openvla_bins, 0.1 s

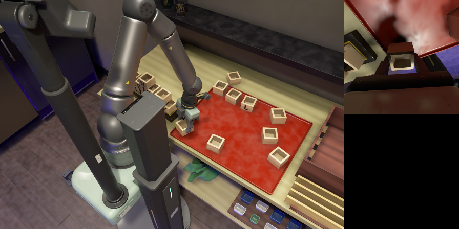R 55 46 1215, -11 72 69, 52 63 -58, 56. Base. Camera 1795, -7 -64 -76

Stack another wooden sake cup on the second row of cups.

126 116 116 129 134 136 108 128 128 128
